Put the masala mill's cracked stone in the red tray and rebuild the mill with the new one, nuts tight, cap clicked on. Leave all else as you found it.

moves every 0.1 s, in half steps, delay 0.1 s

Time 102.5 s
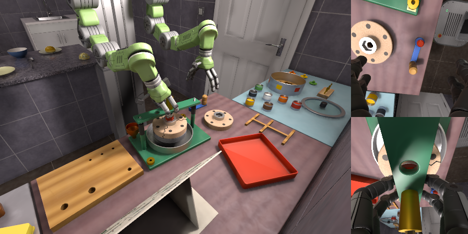C536 R495604404532592522443500582025t519478645i518520645m482527646r482474646e427561450 L537604466500600500427500568126t518590635i518412638m482412638r482588638e492565526

Rm500467486 Lt500509493
hold
Lt500501498
hold
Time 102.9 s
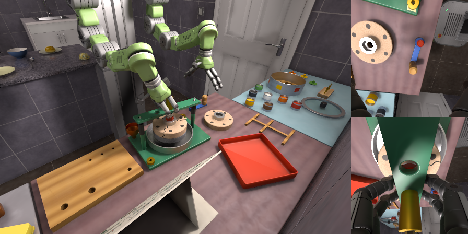C536 R495604404532592522443500582025t519478645i518520645m482527646r482474646e427561450 L537604466500600500427500568126t518601628i518398629m482398629r482602629e492565526

R496482500502500498500 L490494503500502498500t500495504i500506504m500506504r500494504
R496470500504500494500 L474486504500508498500
R496450500504500494500 L464480504502518498500i500506503r500494503
R496434502502500496500i501481493m501468487e503484490 L462478504504528496500t500494505i500505503m500505503r500495503e482468507
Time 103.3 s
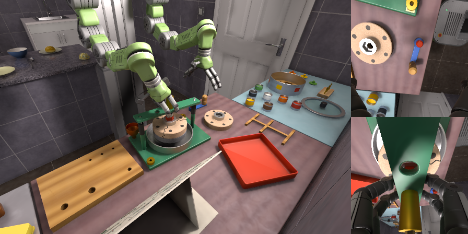C536 R495601404534591523443500582025t519478645i518520644m482527646r482474646e427559449 L534602466501600500430501571126t518597631i518403632m482403632r482597632e490563527

R494414502 L464482504506534494500i500505503m500505503r500495503
R496412500 L468486504506536494500t500498501i500502501m500501500r500498501
R498418502 L470488504504536494500t500496502i500507504m500505503r500493504
R498424502t499514495i501481493m501468486r501531487 L474488504504536494500t500499500i500501500m500501500r500499500
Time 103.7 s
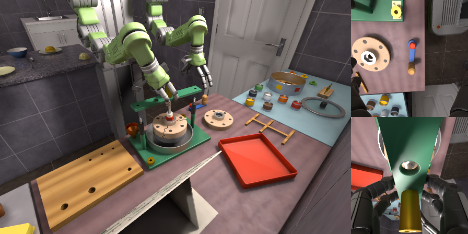C536 R494586404535591523443501582025t519479645i518520645m482527646r482474646e428552448 L527599467506600503450500587126t518592634i518408635m482407634r482592635e485559530

R492426497 L474490504504536494500t500498502i500502502m500503502r500498502
R477434487 L474492506502534494500t500501500i500498499m500500499r500502499
R456446475 L474492506501534492500m500499500e487510511
R437460462500500500500e491476487 L474492506501536492500m500499499e489516509
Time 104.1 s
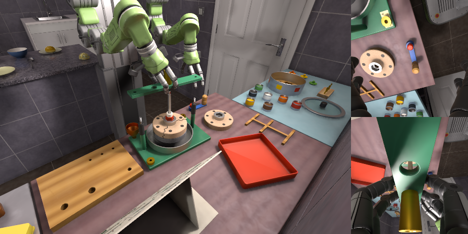C536 R492573402535591524443500582025t518478645i518520645m482527646r482474646e427543445 L522597467512599502475501597126t518591636i518409636m482409635r482590636e482559533

R425474453 L472492504501536492500e489512511
R418488445500500500500t500514495i501481493m501469487r501531487 L474492504501536492500
R416502443500500502500i501482493m501468486r501531487 L476492503499536492500
R416512443498500502500 L476496505499536492500e491514515
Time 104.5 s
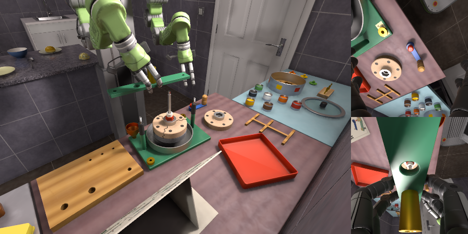C536 R476570390534591523443500582025t518478645i518520645m482527646r482474646e421540440 L517596467519598499503500600126t518591635i518409635m482408635r482591635e479561537

R418518445498500502500e469478478 L476496505500534494500e491518513
R417524447498500502500e470480476 L478496507498534494500m500500501e491514517
R421528449e472492472 L478496507498534492500e489508521
R421534449498500502500e474506466 L476500507498536492500e492506527
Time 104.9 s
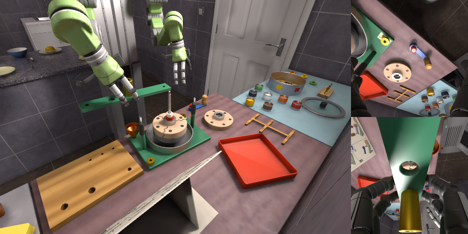C536 R458577377533592523443500582025t518478645i518520645m482527646r482474646e414538434 L512595467523597492528501596126t518591635i518409635m482408635r482591635e477564541

R431530454e487502477 L476496505498536492500m500501500e492506525
R448524467 L476498507496536494500
R469512482 L478498507496536494500
L479500509496534494500
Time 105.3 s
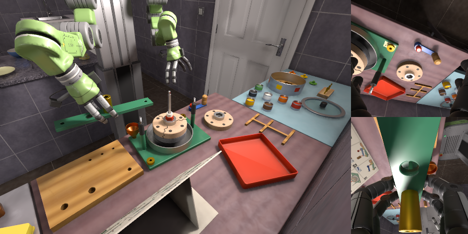C536 R444585368532592523443499582025t518478645i518520645m482527646r482474646e410539429 L507595467525595484554500584126t518591635i518409635m482409635r482591635e475566548

R500490504 L477500509494534494500
L477502509494536494500
L474502508494536494500
L472502506494536496500
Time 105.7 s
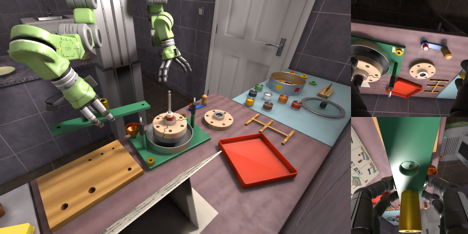C536 R444586368532592522443500582025t518478645i518520645m482527646r482474646e410540429 L502595467524593473574500567126t518591635i518409635m482409635r482591635e473568555

L470504506494536496500
R498488502 L466506506494534496500
L464508506494530496500
L462510508496522498500
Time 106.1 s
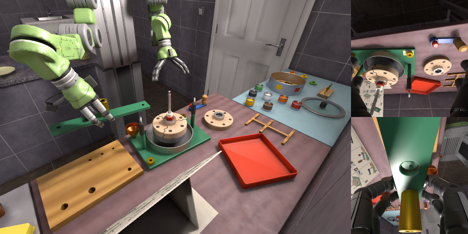C536 R444586367532592522443500582025t518478645i518520645m482527646r482474646e410540429 L494596467518591464589500546126t518591635i518409635m482409635r482591635e473570562

L470508508496514500500
hold
Rt500513495i501482494m501468486r501531486 Le503522486
L500498504
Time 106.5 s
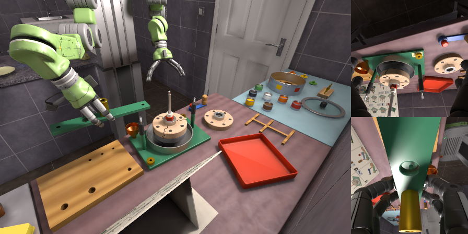C536 R444586367532592522443500582025t518478645i518520645m482527646r482474646e410540429 L490598468515591461593501538126t518591635i518409635m482409635r482591635e473572564

hold
hold
hold
hold
R501488508 L501500508
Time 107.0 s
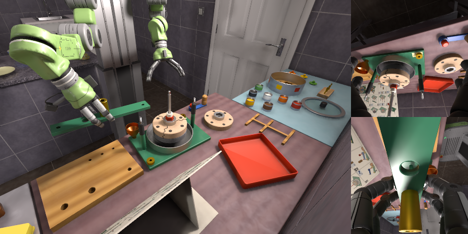C536 R444586367532592522443500582026t518478645i518520645m482527646r482474646e410540429 L490598468515591461593501538126t518591635i518409635m482409635r482591635e473572563

R502490508
hold
hold
R498488504
hold
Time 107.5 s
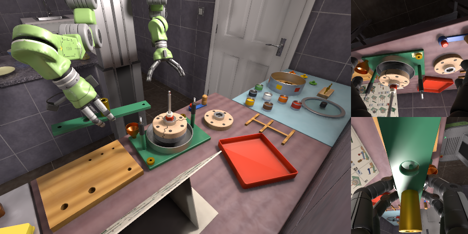C536 R445586368532592522443500582026t518478645i518520645m482527646r482474646e410540429 L490598468515591461593501538126t518591635i518409635m482409635r482591635e473572564

B504499500
B512496500
B523492500
B533488499
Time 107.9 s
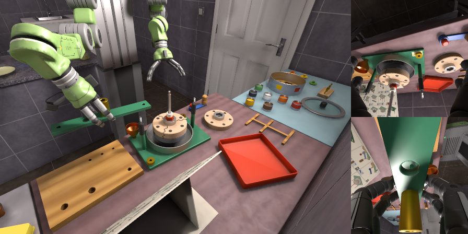C536 R446585365532592522443500582026t518478645i518520645m482527646r482474646e412540424 L491598465516590460593501538126t518591635i518409635m482409635r482591635e475572559

R503496492 L504502494 B541485499
B547483499
B550483500
B550483500
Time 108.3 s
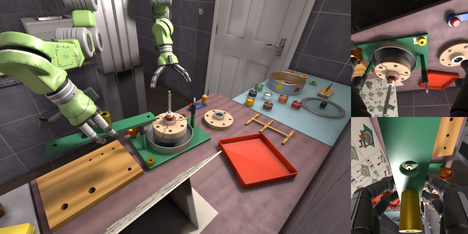C536 R453586343532592522443500582026t518478645i518520645m482527646r482474646e419540405 L499598443515591461593501538126t518591635i518409635m482409635r482591635e482572539

L499496510 B548484500
B543485499
B535488499
B526491500
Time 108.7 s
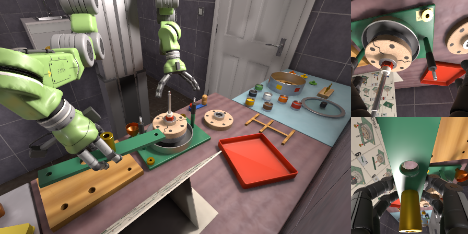C536 R460586326532592522443500583026t518478645i518520645m482527646r482474646e425540391 L506598426515591461593501537126t518591635i518409635m482409635r482591635e488572525

B516494500
hold
Rt500513496i501482494r501531486
Ri501482494m501467485r501531486
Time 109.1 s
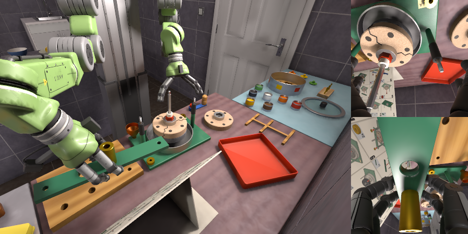C536 R462586321532592522444500583026t518478645i518520645m482527646r482474646e427540383 L507598421515591461593501537126t518591635i518409635m482409635r482591635e491572518

hold
Ri501482494m501469486r501531486
Rt500512496i501483494m501470487r501529487
Ri501484494m501470487r501529487
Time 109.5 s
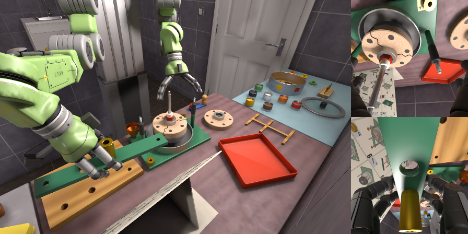C536 R462586321532592522444500583026t518478645i518520645m482527646r482474646e427540383 L507598421515591460593501537126t518591635i518409635m482409635r482591635e491572517

Ri501484494m501470487r501529487
Rt500511496i501484495m501470487r501529487
hold
L494494504
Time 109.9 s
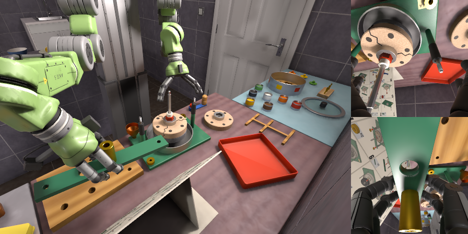C536 R462586321532592522444500583026t518478645i518520645m482527646r482474646e427540383 L507598421515591461593501537126t518591635i518409635m482409635r482591635e491572517

L483484491e507504478
L473478480e508506463
L466478472500502500500e507504459
L464484470e503500460
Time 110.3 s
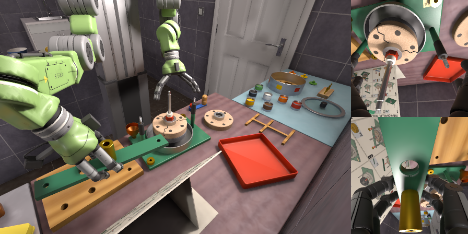C536 R462586321532592522444500583026t519478645i518520645m482527646r482474646e427540383 L502594417515591460593501537126t518591635i518409635m482409635r482591635e493573511

L468498472500504500500e502502464
L474512476e500506470
Re500492496 L483526479e499514478
L487540483498504500500
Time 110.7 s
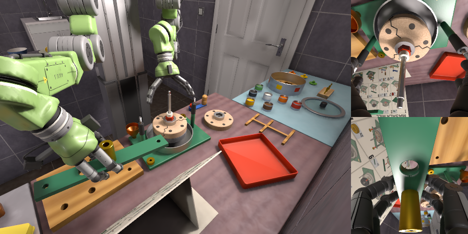C536 R462586321532592522444500583026t519478645i518520645m482527646r482474646e427540383 L496597410515591461593500536126t518591635i518409635m482409635r482591635e493574504

L493556484
L497564488500504500500
Ri501484494m501470487r501529487 L500560494
Ri501484494m501470487r501529487 L502546500498502500500
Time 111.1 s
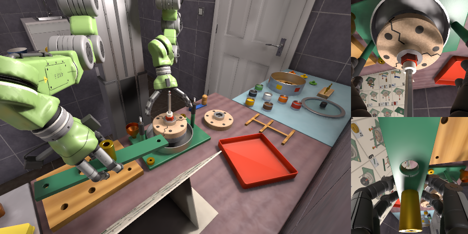C536 R462586321532592522444500583026t519478645i518520645m482527646r482474646e427540383 L495610406514591461594500533126t518591635i518409635m482409635r482591635e493578504

Ri501484494m501470487r501529487 L500524504
Ri501484494m501469486r501529487
Ri501484494m501469486r501530487
Ri501484495m501469486r501530487
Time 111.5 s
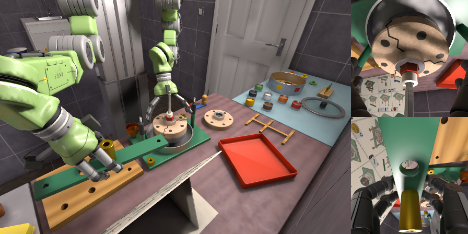C536 R462586321532592522444500583026t519478645i518520645m482527646r482474646e427540383 L495613406514591460595500533126t518591635i518409635m482409635r482591635e493579505

Ri501484495m501469487r501530487
Ri501484495m501470487r501530487
R500490502i501483494m501470487r501530487 L502498502
Ri501483494m501470487r501530487
Ri501484494m501470487r501530487
Ri501484495m501470487r501530487
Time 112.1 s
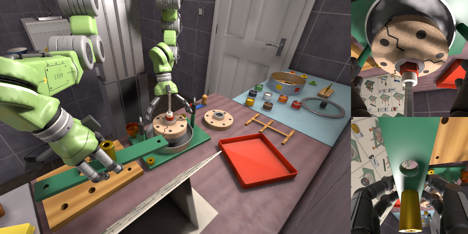C536 R462586321532592522444500583026t519478645i518520645m482527646r482474646e427540383 L496613406514591460595500533126t518591635i518409635m482409635r482591635e493579505

Ri502484495m501470487r501530487
Ri502484495m501470487r501530487 Lt500498501i500502501r500498501
Ri502484494m501470487r501529487 L500510504t500495504i500505504m500504504r500495504
Ri502484494m501470487r501529487 L500524504500500498500
Ri502484495m501470487r501529487 L500534504t500500501i500501501m500502502r500499501
Ri502484494m502469486r502530486 L500538504t500499501i500502501m500503502r500498501
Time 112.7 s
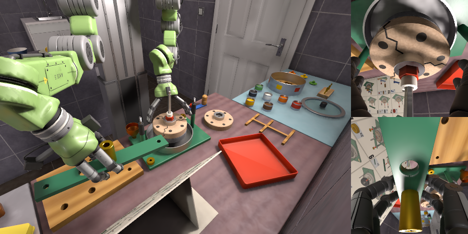C536 R462586321532592522444500583026t519478645i518520645m482527646r482474646e427540383 L496617406515591460595499533126t518587639i518412638m482412638r482587638e493581506

Ri502484494m502469486r502530486 L500532504m500502501
Ri502484495m502469487r502530487 L500524504
Ri502484495m502469487r502530487 L500514504
Ri502484494m502469486r502530486
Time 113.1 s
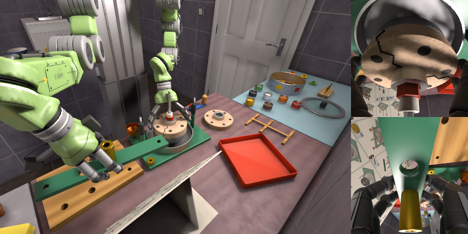C536 R462586321532592522444500583026t519478645i518520645m482527646r482474646e427540383 L496623406515591460595499533126t518587639i518413639m482413639r482586639e493582507

Ri502483494m502470487r502530487
Ri502483494m502470487r502530487
Ri502484495m502470487r502530487 Lt500497501m500502501
Ri502484495m502469487r502530487 Lt500494504i500504503m500506504r500496503
Ri502484495m502469487r502530487 L500500506
Ri502484495m502470487r502530487 Lt500499500i500504503m500505503r500496503
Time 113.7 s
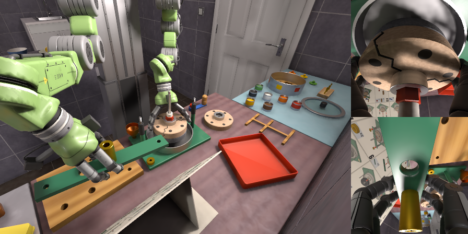C536 R462586321532592522444500583026t519478645i518520645m482527646r482474646e427540383 L496624406514590460595499533126t518583641i518415640m482416641r482585640e493582507

Ri502484494m502470487r502529487 Lt500501499i500500499m500500499r500495503
Ri502484494m502470487r502529487 Lr500495504
Ri502484495m502470487r502529487 Lt500491504i500514506m500515506r500486505
Ri502484494m502469486r502530486 Lt500477508i500536511m500537511r500464509
Ri502484494m502469486r502530486 L498500504t500464509i500556510m500558509r500443507
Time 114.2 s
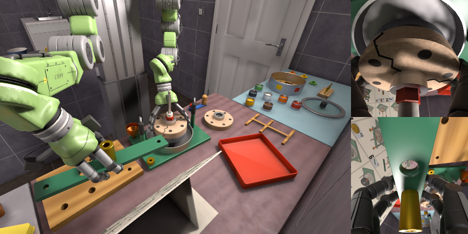C536 R462586321532592522444500583026t519478645i518520645m482527646r482474646e427540383 L496624406515590460594499533126t518581642i518418641m482418641r482581643e493582507

Ri502484495m502469487r502530487 Lt500465508i500556508m500560507r500441506
Rt499511496i502484494m502469486r502530486 Li500553507r500440506
Ri502484494m502469486r502530486 Lr500442506
Ri502484495m502470487r502530487 Lm500558507
Ri502483494m502469486r502530486
Ri502483494m502468485r502530486
Ri502483494m502469486r502530486
Rt500512496i502483494m502469486r502530486
Ri502483494m502469486r502531486
Ri502483494m502469486r502531486 Li500552507r500441506
Ri502483494m502469486r502530486
Ri502483494m502469486r502530486
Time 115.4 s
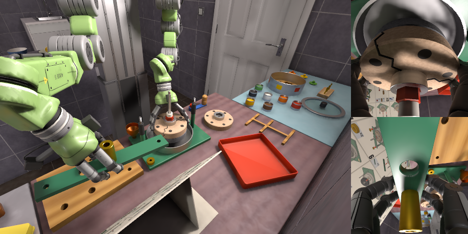C536 R462586321532592522444500583026t518478645i518520645m482527646r482474646e427540383 L496624406514590460595499533126t519578643i518422642m482420642r482579643e493582507

Ri502483494m502469486r502530486
Ri502483494m502469486r502530486
Ri502483494m502469486r502530486
Ri502483494m502469486r502530486 Lm500557507r500440506
Ri502483494m502469486r502530486
Ri502483494m502469486r502530486
Ri502483494m502469486r502530486
Ri502483494m502469486r502530486
Ri502484494m502469486r502530486 Li500551507r500439505
Ri502484494m502469486r502530486
Ri502483494m502469486r502530486
Ri502483494m502469486r502530486
Ri502483494m502469485r502530486
Ri502484495m502469486r502530487
Ri502483494m502468485r502531486 L500500504
Ri502483494m501468485r501531486 L500496504m501557507r501438505
Ri502483494m501468486r501531486 L500492504
Ri502483494m501468486r501531486 L500486504
Ri502483494m501468486r501531486 L500482504
Ri502483494m501468486r501531486 L498478504
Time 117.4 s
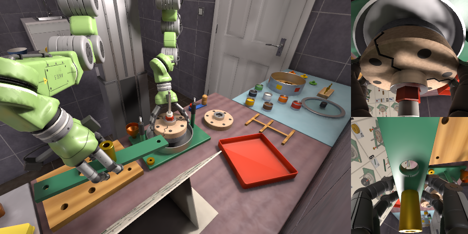C536 R462586321532592522444500583026t518478645i518520645m482527646r482474646e427540383 L496623406514591460595499533126t519578643i518422642m482420642r482579643e493582507

Ri502483494m501468486r501531486 L498480504
Ri502483494m501468486r501531486 L498484504t499468507i501551508m501557507r501437505
Ri502483494m501468486r501531486 L498482506
Ri502483494m501468486r501531486
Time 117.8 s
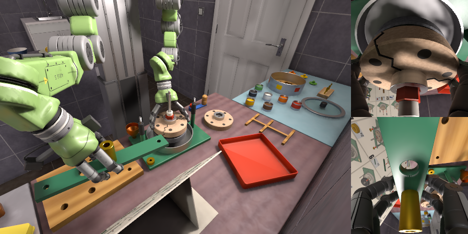C536 R462586321532592522444500583026t518478645i518520645m482527646r482474646e427540383 L496622406514591460595499533126t519578643i518421642m482420642r482579643e493582507

Ri501483494m501468486r501531486
Ri501483494m501468486r501531486
Ri501483494m501468486r501531486 L500482504i501551508m501557507r501436505
Ri501483494m501468486r501531486 L498470506498498500500
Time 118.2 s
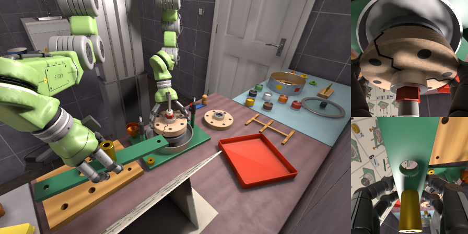C536 R462586321532592522444500583026t518478645i518520645m482527646r482474646e427540383 L496620406514591460595499533126t519578643i518421642m482420642r482579643e493581506

Ri501483494m501468486r501531486 L498458506496498500500
Ri501483494m501468486r501531486 L498450506i501550508m501557507r501436505
Ri501483494m501468486r501531486 L498440506i501550508m501557507r501436504
Ri501483494m501468486r501531486 L500428506
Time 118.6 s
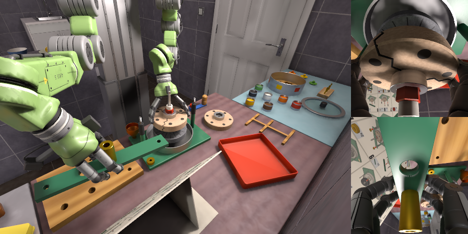C536 R462586321532592522444500583026t518478645i518520645m482527646r482474646e427540383 L496611406515590459594500533126t519577643i518421642m482420642r482578643e493579505

Ri501483494m501468486r501531486 L498422506
Ri501483494m501468486r501531486 L498418506i501550508m501557507r501435504
Ri501483495m501468486r501531486 L498420506t499469507i501550508m501557507r501435504
Ri501483495m501468486r501531486 L500420506i501550508m501557507r501435504e498468472
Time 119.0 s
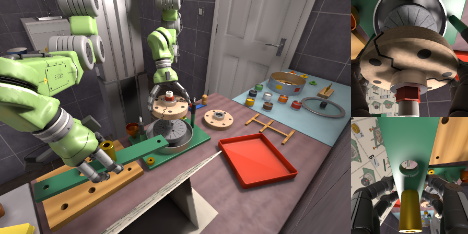C536 R462586321532592522444500583026t518478645i518520645m482527646r482474646e427540383 L496595406515590459594500533126t519577643i518421642m482420642r482578643e492575501

Ri501483494m501469486r501531486 L500420506i501550508m501557507r501435504
Ri501483494m501469486r501530486 L498418504i501550508m501557507r501435504
Rt500511496i501483494m501469486r501530486 L498426506i501550508m501558507r501435504
Ri501484494m501469486r501530486 L498430506i501550508m501558507r501435504
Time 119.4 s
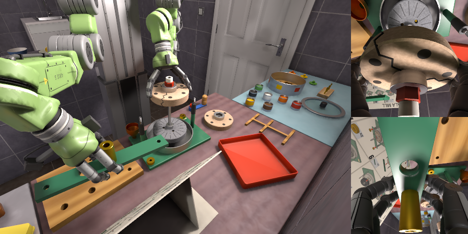C536 R462586321532592522444500583026t518478645i518520645m482527646r482474646e427540383 L496580406515590459594500533126t519577643i518421642m482420642r482578643e492568495

Ri501484494m501469486r501530486 L506444506i501550508m501557507r501434504
Ri501483494m501468485r501531486 L516456501i501550508m501557507r501434504
L534468496i502549508m501558507r501434504
L551476489498496498500i502549508m502558507r502434504
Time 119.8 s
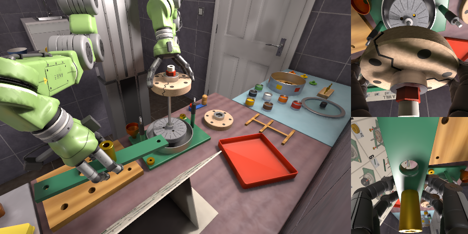C536 R462586321532592522444500583026t518478645i518520645m482527646r482474646e427539383 L500572404515590459594500533126t519577643i518421642m482420642r482578643e492563492

L561488486500492498500i502549508m502558507r502434504
L565496484500490500500t498469507i502549508m502558507r502434504
L569508483498488500500i502549508m502558507r502434504
L571518483498486498500i502549508m502558507r502433504
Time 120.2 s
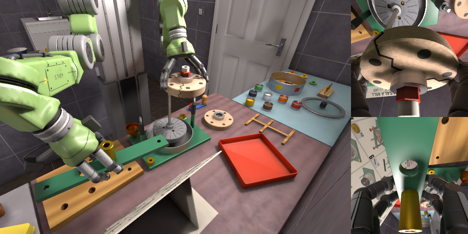C536 R462586321532592522444500583026t518478645i518520645m482527646r482474646e427540383 L514573399517590460592500540126t518577643i518421642m482420642r482578643e495563486

L573528483498484498500i502549508m502558507r502433504
L573534483498482500500i502549508m502558507r502433504
L573540481498480500500i502549508m502558507r502433503
L571544481498478498500t499470507i502549508m502558507r502433503
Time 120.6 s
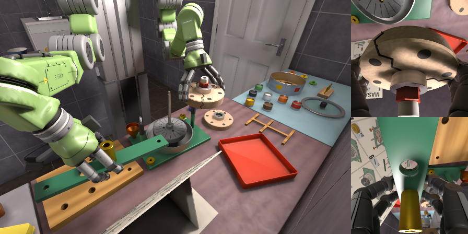C536 R462586321532592522444500583026t518478645i518520645m482527646r482474646e427540383 L528580395521590463587500550126t518577643i518421642m482420642r482578643e498566482

L571548481498478498500i502549508m502558507r502433503
L569548483498478498500i502549508m502558507r502433503
L567548483498476498500i502549508m502558507r502433503
L565550484498476498500i502549508m502558507r502432503
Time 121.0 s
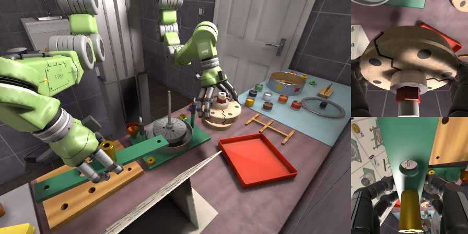C536 R462586321532592522444500583026t518478645i518520645m482527646r482474646e427540383 L546594389529590468576499565126t518577643i518421642m482420642r482578643e503571475

L565550484498478498500i502549508m502558507r502432503
L567550482498480498500i502548508m502558507r502432503
L565550482498482500500i502548508m502558507r502432503
L565550482498482500500i502548508m502558507r502432503
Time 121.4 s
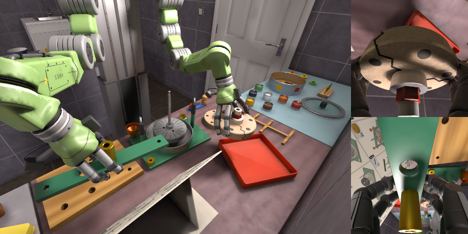C536 R462586321532592522444500583026t518478645i518520645m482527646r482474646e427540383 L561608383533590473565499576126t518577643i518421642m482420642r482578643e508572469

L565550482498482498500i502548508m502558507r502432503
L565550482498484498500i502548508m502558507r502432503
L561548484498488498500i502548508m502558507r502432503
L553542486498492498500i502548508m502558507r502431503
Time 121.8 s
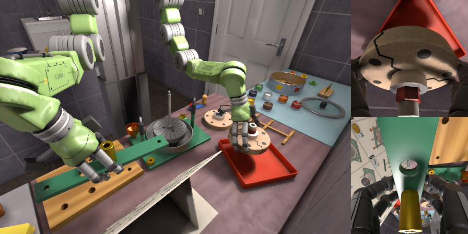C536 R462586321532592522444500583026t518478645i518520645m482527646r482474646e427540383 L576621379536590477556499583126t518577643i518421642m482420642r482578643e515571461

L543532489498494498500i502548508m502558507r502431503
L530518494i502548508m502558507r502431503
L516504499i502548508m502558507r502431503
Li502548508m502558507r502431503
